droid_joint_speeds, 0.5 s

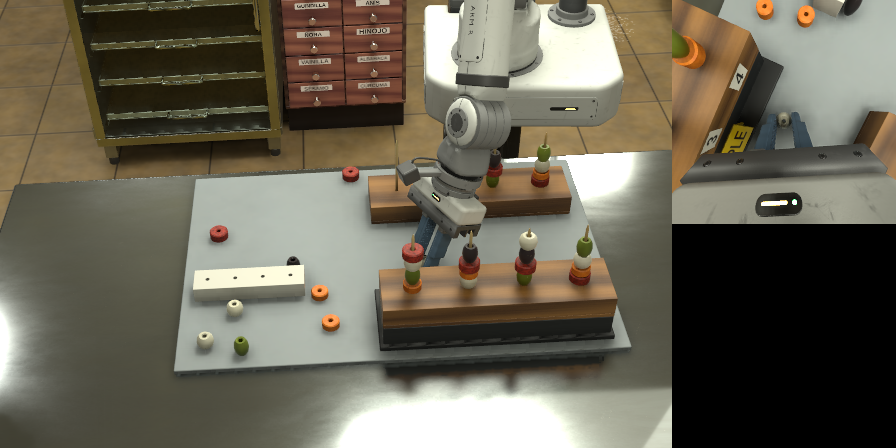R joints 8 33 115 -45 23 -92, 582 -135 936, 21 -31 -93, -82 -57 0, 21. Torso joints 554. Camera 1651 -162 1930, -75 -7 -65, -6 100 -4

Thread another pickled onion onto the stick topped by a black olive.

[-0.26, -0.36, 0.22, 0.21, 0.36, 0.41, 0.83, 0.000]
